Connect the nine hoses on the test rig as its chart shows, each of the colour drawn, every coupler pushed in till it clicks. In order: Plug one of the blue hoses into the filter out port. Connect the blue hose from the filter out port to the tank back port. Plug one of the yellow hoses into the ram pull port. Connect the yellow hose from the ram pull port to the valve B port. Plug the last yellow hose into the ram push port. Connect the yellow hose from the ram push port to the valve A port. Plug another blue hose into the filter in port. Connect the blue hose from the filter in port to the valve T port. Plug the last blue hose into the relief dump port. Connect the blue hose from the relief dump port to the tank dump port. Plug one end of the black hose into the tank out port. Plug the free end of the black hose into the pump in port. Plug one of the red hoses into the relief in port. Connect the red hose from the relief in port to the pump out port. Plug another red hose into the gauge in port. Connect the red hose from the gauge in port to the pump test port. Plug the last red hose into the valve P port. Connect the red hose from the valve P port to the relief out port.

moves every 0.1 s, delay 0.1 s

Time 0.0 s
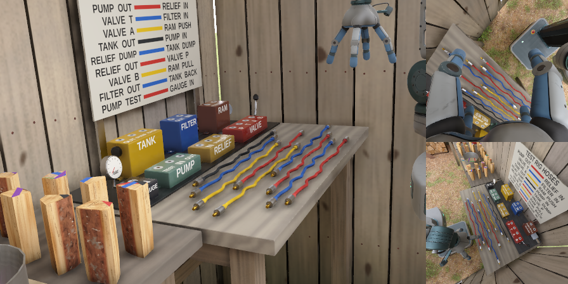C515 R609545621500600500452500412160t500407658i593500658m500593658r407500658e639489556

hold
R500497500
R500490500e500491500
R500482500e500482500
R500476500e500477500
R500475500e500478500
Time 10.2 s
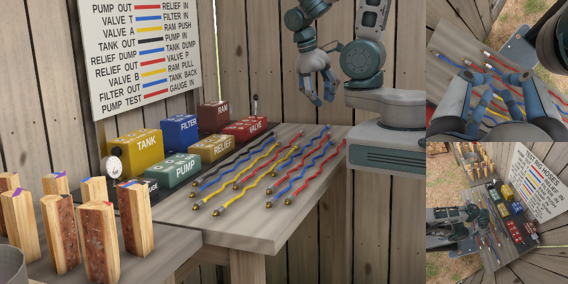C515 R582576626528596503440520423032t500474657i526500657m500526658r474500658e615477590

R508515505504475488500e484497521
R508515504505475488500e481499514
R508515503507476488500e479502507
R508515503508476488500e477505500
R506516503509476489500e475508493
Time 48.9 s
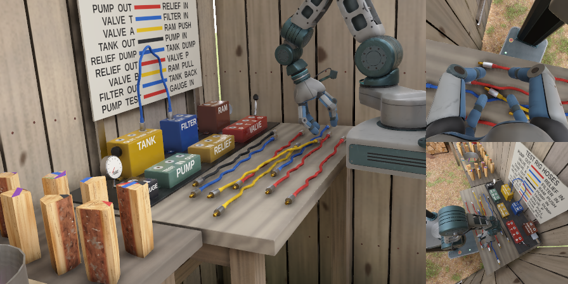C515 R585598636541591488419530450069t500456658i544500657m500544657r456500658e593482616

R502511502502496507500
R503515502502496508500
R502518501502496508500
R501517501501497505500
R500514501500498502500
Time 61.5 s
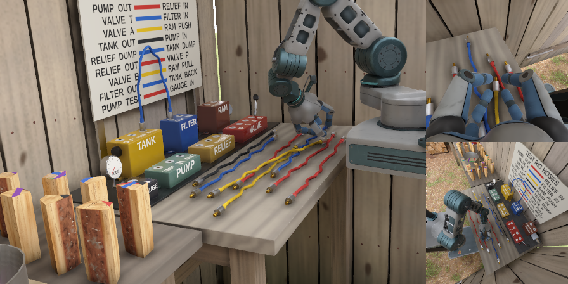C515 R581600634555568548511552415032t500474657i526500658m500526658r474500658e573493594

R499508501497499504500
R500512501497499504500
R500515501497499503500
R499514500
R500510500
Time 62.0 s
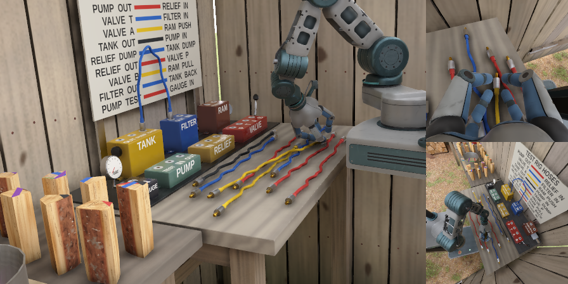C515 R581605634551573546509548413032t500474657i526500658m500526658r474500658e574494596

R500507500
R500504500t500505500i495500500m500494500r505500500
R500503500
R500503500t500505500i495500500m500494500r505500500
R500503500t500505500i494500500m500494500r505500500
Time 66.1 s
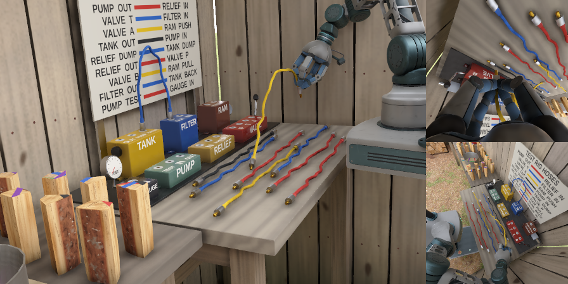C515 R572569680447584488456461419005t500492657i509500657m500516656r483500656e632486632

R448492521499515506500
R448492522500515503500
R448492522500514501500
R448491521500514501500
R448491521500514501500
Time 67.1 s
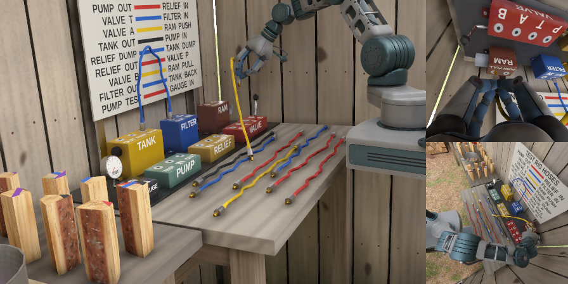C515 R521560705440579515427455448005t500492657i509500657m500516656r483500656e600494641

R459515514
R467520510
R477522507
R485519504
R493513502
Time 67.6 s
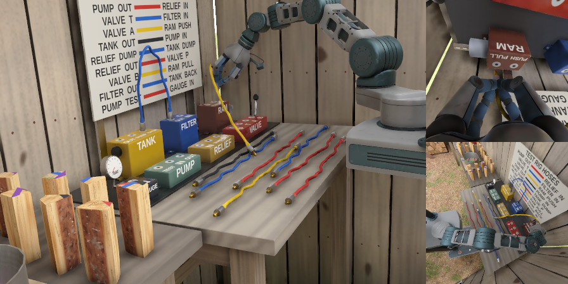C515 R502568712441579517426455450005t500492657i509500657m500516656r483500656e585507648

R497508499
R499504499
hold
hold
hold
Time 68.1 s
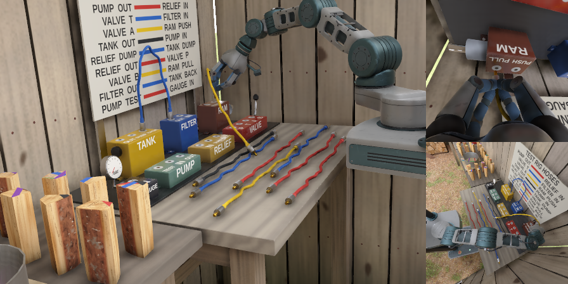C515 R500572713440578517426455450005t500492657i509500657m500516656r483500656e583509648

hold
R500503500498500503500
R500507500496500506500
R499508502497500505500
R496506501
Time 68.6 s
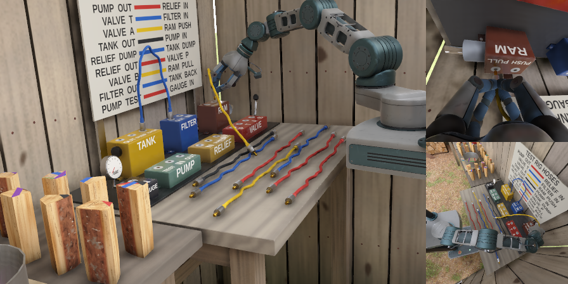C515 R500574713436575515429449452005t500492657i509500657m500516656r483500656e584511650

R494505500500500501500
R495505501
R499505502
R501506500
hold
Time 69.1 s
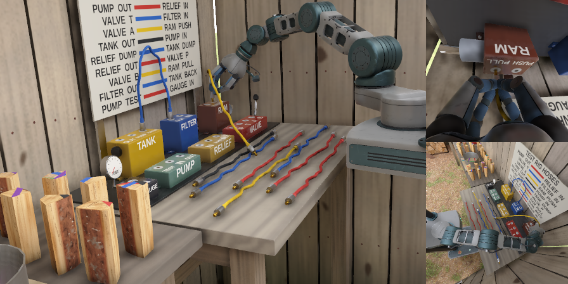C515 R498575713435574515429448451005t500492657i509500657m500516656r483500656e583513651

hold
hold
hold
hold
hold
R500501499
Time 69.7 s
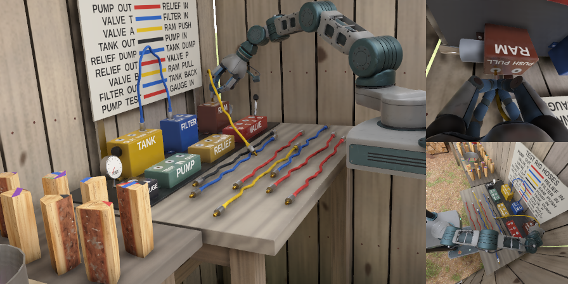C515 R498575713435574515430448451005t500492657i509500657m500516656r483500656e583513651

R500497499
R499496500499500497500
R499497500499500496500
R499501500499500497500
R500505500
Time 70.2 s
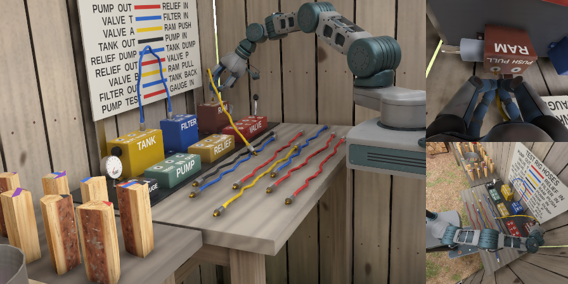C515 R498574713438577514428450452005t500492657i509500657m500516656r483500656e582514651

R501506500
R501507500
R500507500
hold
hold
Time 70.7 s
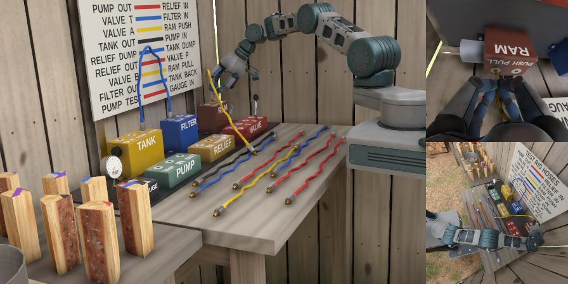C515 R498575713437577515428450452005t500492656i509500657m500516656r483500656e582514651

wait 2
R500502500
R500497500499500498500
R499496500499500496500
R500496500499500494500
R501500499499500495500
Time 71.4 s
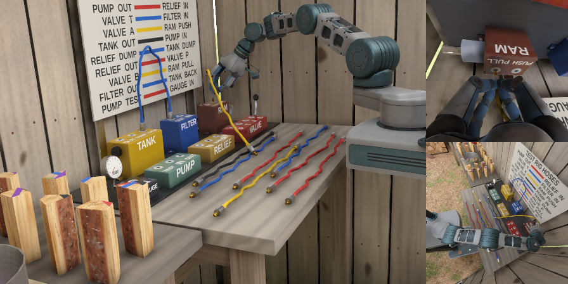C515 R498574713440579514426452452005t500492656i509500657m500516656r483500656e581514651

R501505499
R501507500
R500507500
R500506500
hold
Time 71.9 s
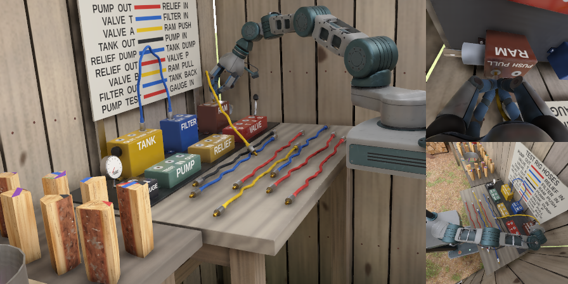C515 R498576713443581514425455452005t500492656i509500657m500516656r483500656e579516651

hold
hold
hold
R501508500t500528479i458500462m500460468r539500469
R501512499t500531475i455500456m500456462r543500464
R502515499t500531475i454500455m500456461r543500463
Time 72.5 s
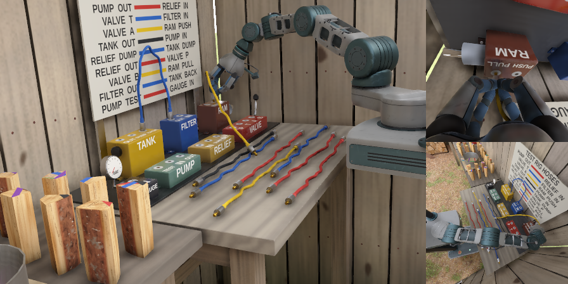C515 R498577713443581514425455452004t500492656i509500657m500516656r483500656e579516651

R502514500r543500463e503504501
R502517499
R502520499
R501523499
R501525499
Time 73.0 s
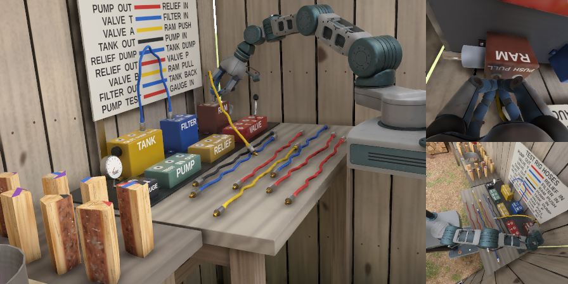C515 R499578713441579515426454451003t500493656i508500657m500515656r484500655e581515651

R501522500
Rm500459464r541500465
hold
hold
hold
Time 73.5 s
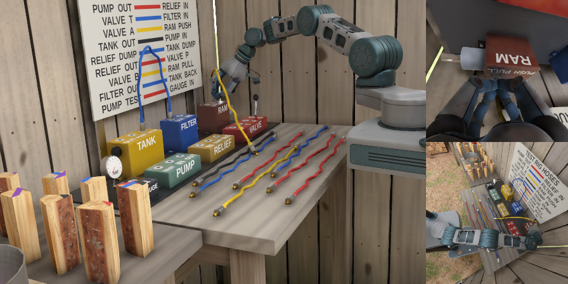C515 R499580713440579515426453451001t500493656i508500657m500513655r486500654e581516651

hold
R498503502500500500500
hold
hold
hold
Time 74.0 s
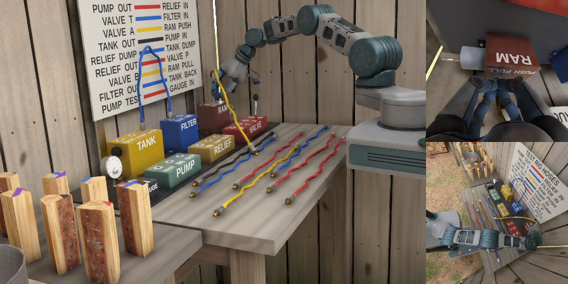C515 R499580713440578515427453451001t500493656i508500657m500513655r486500654e582515651

hold
R500501501500500500500
hold
hold
hold
hold
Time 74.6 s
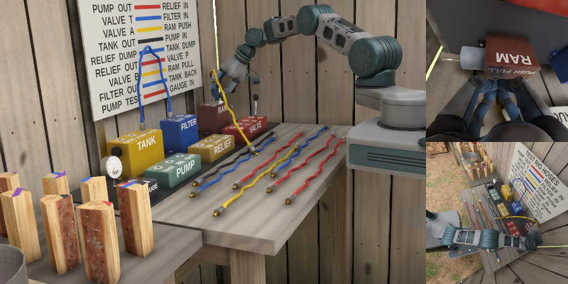C515 R499580713440578515427453451001t500493656i508500657m500513655r486500654e582515651

R500500500
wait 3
Rt500529477i456500458m500460466r539500467
Rt500516487i470500475m500473480r527500481
Rt500495498i499500494m500497497r504500497
Rt500482502i516500500m500512503r489500503
Rt500483503i517500501m500514503r487500503
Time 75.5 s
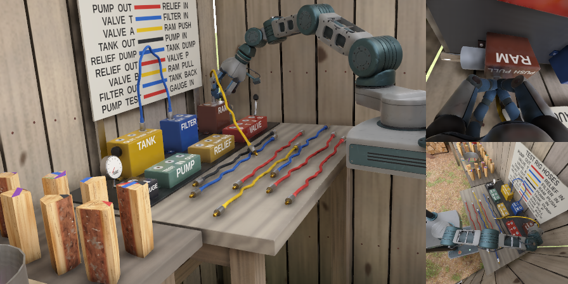C515 R499580713440578515427453451005t500490654i510500656m500514655r485500654e582514651

Rm500515504r486500504
Rm500512502r492500502
Rm500505501r498500501
Rr501500500
Rm500499500r502500500
hold
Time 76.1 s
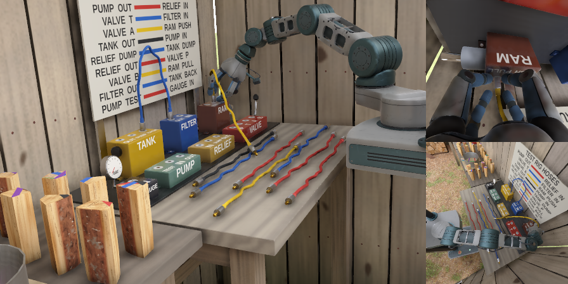C515 R499580713440579515427453451035t500474658i526500657m500529658r473500658e582515651

Rm500498500
R500500500
Rm500498500
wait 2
R503497499
R508493499499500499500
R518485496
R528478493
R539478489
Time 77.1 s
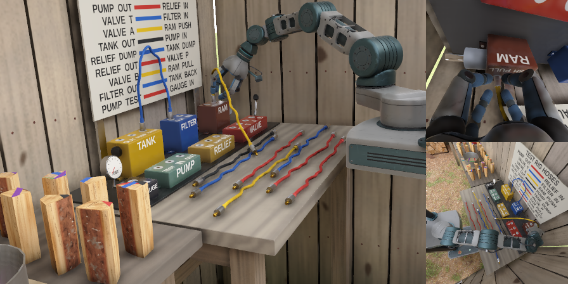C515 R502577712441579514426453451032t500474658i526500657m500526658r474500658e584511650

R546483486500500500500m500501500
R550492484
R553497483
R554500482
R554500483
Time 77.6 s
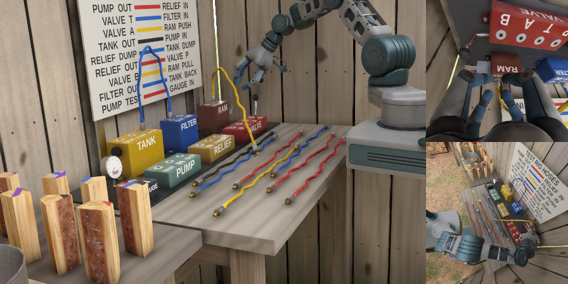C515 R529570705440579515426454451033t500474658i526500657m500526658r474500658e607492640

R551501481499500499500
R546501479499501498500
R531503473498504495500
R513506466497506492500
R494509458495509488500
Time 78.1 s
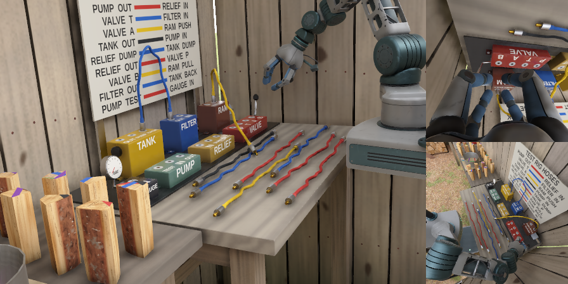C515 R552571693444581517422456455033t500474658i526500657m500526658r474500658e619483627

R482510453494512485500
R476511450493514484500e474492473
R474511449492515484500e471496480
R475511450491515484500
R474511450490515485500
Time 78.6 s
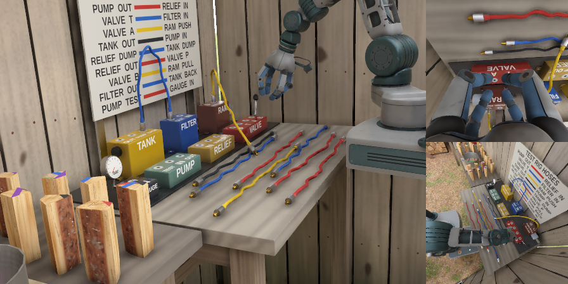C515 R544576670468593516407472476033t500474658i526500657m500526658r474500658e610479616

R473511450489515485500
R474511451489514486500
R475512451488514487500
R476512451487514488500
R477513453487514489500
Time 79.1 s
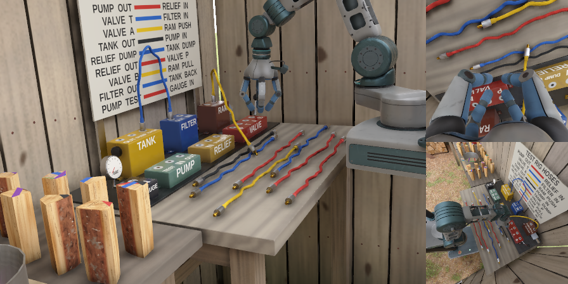C515 R532582643496600502400496506033t500474658i526500657m500526658r474500658e590481612

R479514457488513491500
R484515467490511493500
R489518478491509495500
R494520489493506497500
R498520496496504498500
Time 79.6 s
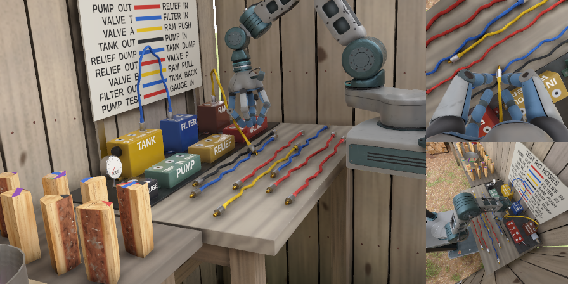C515 R523590623511598482405515526033t500474658i526500657m500526658r474500658e572486612

R500516499497502499500
R500510501498502500500
R500505501
hold
hold
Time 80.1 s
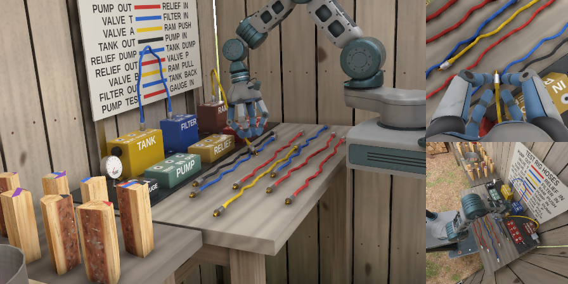C515 R523597622512597477406519530033t500474658i526500657m500526658r474500658e567490615

hold
hold
R500504500499497499500
R500509501498495499500
R499514501497495499500
R499515501498496499500
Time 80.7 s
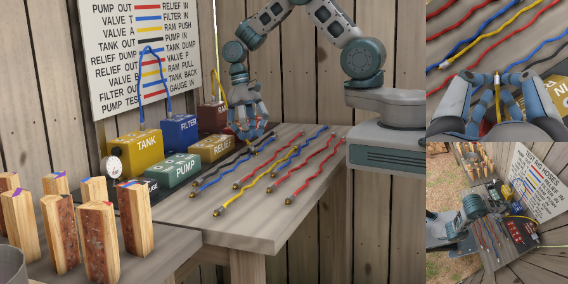C515 R523599622513596476406520526033t500474658i526500657m500526658r474500658e566492616

R500514501
R500510500
R500505500
R500502500
hold
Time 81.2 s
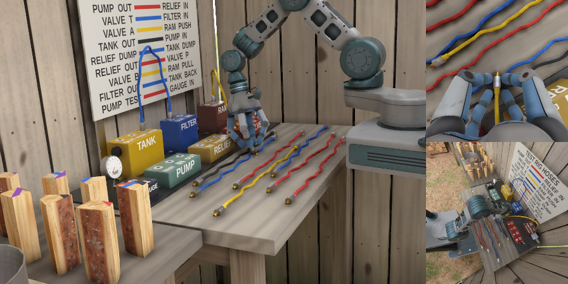C515 R523605622515596475405521523033t500474658i526500657m500526658r474500658e562495618

Rt500506500i495500500m500494500r506500500
hold
Rt500506500m500494500r506500500
Rt500506500i495500500m500494500r506500500
Rt500506500i495500500m500494500r506500500
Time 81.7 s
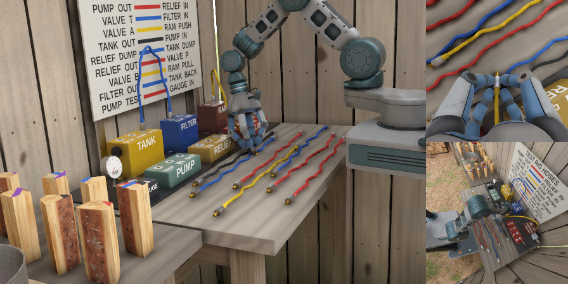C515 R523605622515596475405521523022t500480658i522500657m500521658r479500658e562495618

Rt500506500i495500500m500497500r503500500
Rt500506500i495500500m500500499r500500499
Rt500506500i495500500
Rt500506500i495500500
Rt500500499i495500500
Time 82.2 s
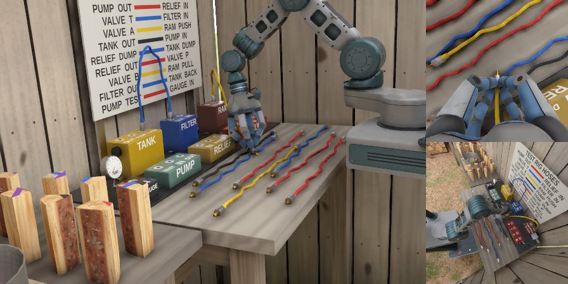C515 R523605622515596475405521523012t500488658i515500657m500520658r481500658e562495618

Ri495500500
Rt500499499i494500499
Rt500502500i498500499m500498499r501500500
Rt500509496i488500493m500487494r512500495
Rt500516491i477500485m500476487r523500487
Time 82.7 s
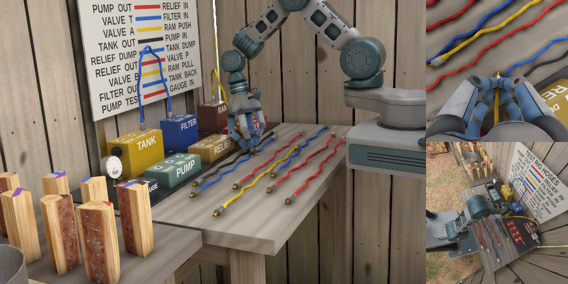C515 R523605622515596475405521523012t500489658i512500658m500520658r481500658e562495618

Rt500519488i472500480m500472483r528500483
hold
R500500500t500515491i476500485m500476487r523500487
Rt500514492i478500486m500478488r522500488
hold
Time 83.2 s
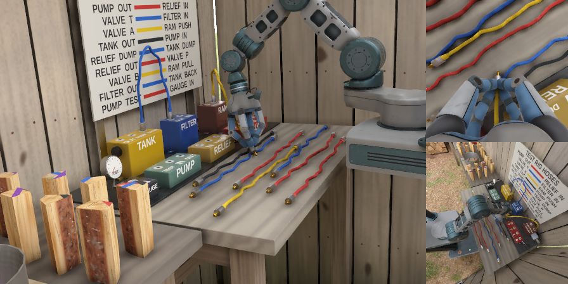C515 R523605622515596475405521523007t500491657i510500657m500518657r483500657e562495618

R500500500
hold
R500498500
R500495500
R500488501
R501479503502499501500
R503473509505499502500
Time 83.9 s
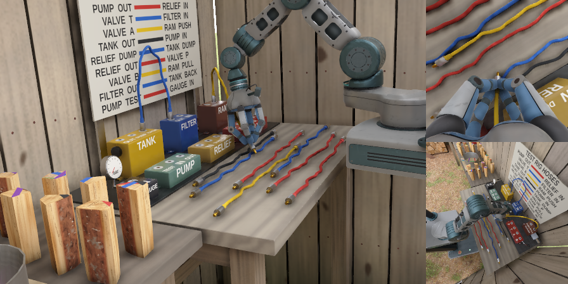C515 R523601622515596475405521523007t500492656i510500657m500518657r483500657e563494617

R505471518507498503500
R507473529509497504500t500516490i475500483m500475485r524500485
R509477539510496505500t500517489i472500481m500472483r527500483
R512480546511496506500t500519487i470500478m500470480r530500480
R512482549511496506500
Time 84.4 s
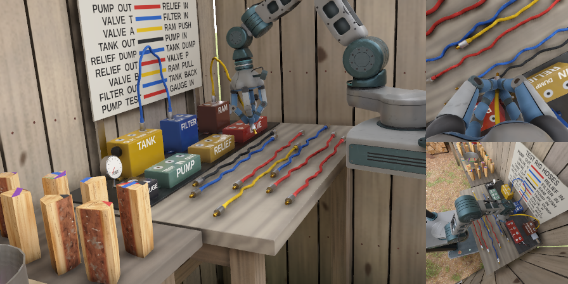C515 R526588637508599490402510520006t500492656i510500657m500517657r484500657e574487615

R512483550511497506500i470500478
R512483550512497506500
R512483550512496507500t500517490i473500481m500473483r527500483e521498506
R512483550512496507500t500518489i471500480m500471482r528500482e521499508
R512484550511496507500t500516490i474500482m500474484r525500484
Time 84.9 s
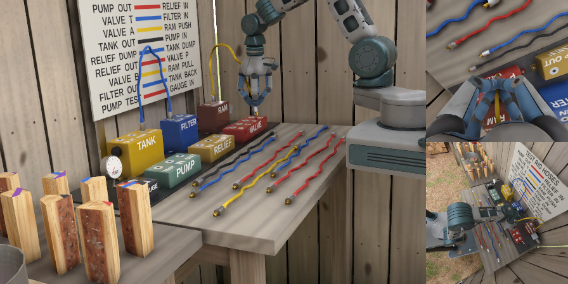C515 R532579664496599510401494513005t500493656i510500657m500517657r484500657e586484617

R511484549511496507500t500518489i471500480m500471482r528500482
R509490546511496507500t500519488i470500478m500470480r530500480
R505498543511496507500
R500510536510496507500
R496520527509497506500
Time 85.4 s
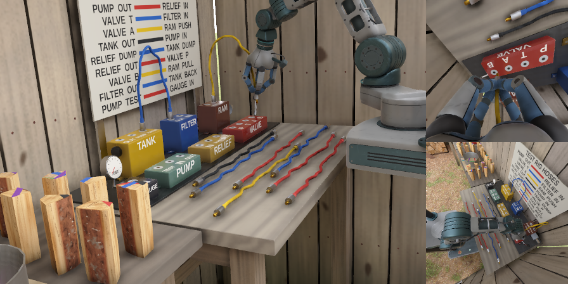C515 R535574689482594528402480504005t500493656i509500657m500517657r484500657e593484623

R495525518506498504500
R495524510504499503500
R496518505
R498511501501500501500
R499506500t500517489i473500481m500473483r527500483
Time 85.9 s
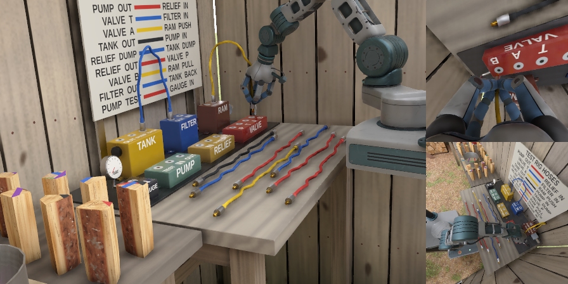C515 R533585697475590535403474499005t500493656i509500657m500517656r484500657e591489629

Rt500513493i478500486m500479488r521500488
hold
hold
Rt500513492
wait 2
R500502500498500500500
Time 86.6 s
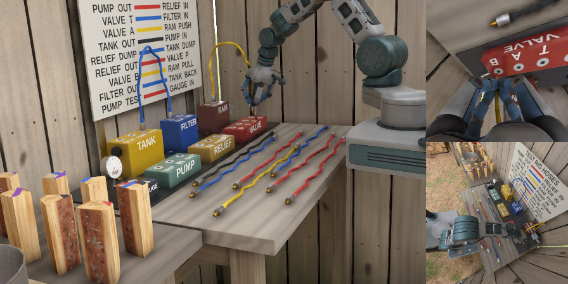C515 R533586697475590535403474499005t500492656i510500657m500517657r483500657e591489629

R500505500495500500500
R499507502
R497506503
R496505503
R496504504
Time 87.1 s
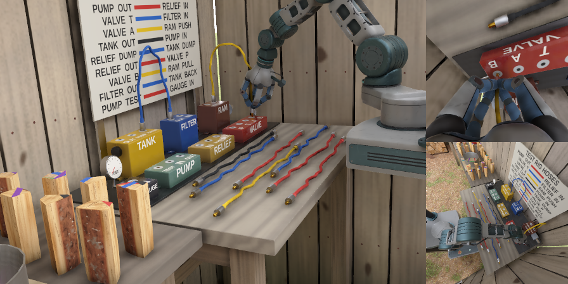C515 R532589697475592531403474500005t500492656i510500657m500517657r483500657e590491631

R498504503
R500504500
R501502499
Rt500514491i476500484m500477486r523500486
Rt500516490i473500482m500474484r526500484
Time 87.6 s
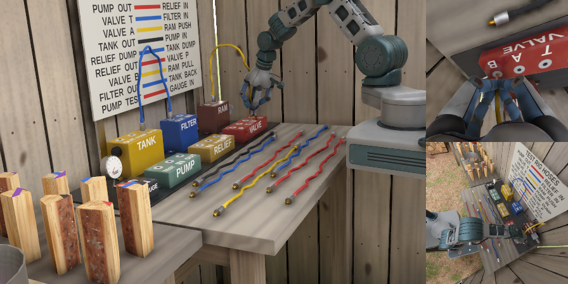C515 R532590698475592532403474500005t500492656i510500657m500517657r483500657e589492632

Rt500518488i471500479m500471481r529500481
Rt500519488i470500478m500470481r530500480
hold
hold
R500505500t500527480i459500464m500459468r541500467
R500509500t500530476i456500458m500456462r544500461
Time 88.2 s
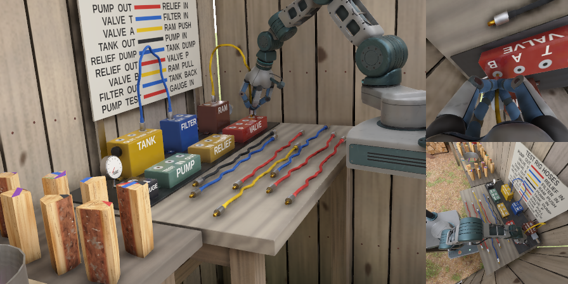C515 R532590698475592532403474500005t500493656i510500657m500517656r484500657e589492632

R500512500499500500500i455500457m500456461r545500461
R500514500m500456461
R500513500
R500516500
R500520500
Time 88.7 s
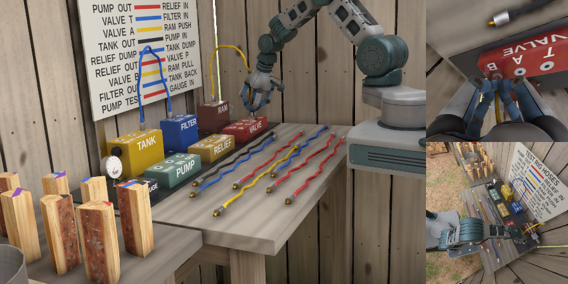C515 R532592698474591532404473500003t500494655i509500657m500516656r484500656e588493633

R501522499
R500518499m500456462
R500518500
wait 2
R500510500t500525481i459500463m500459467r541500466
R500503500t500508492i479500483m500476484r524500484
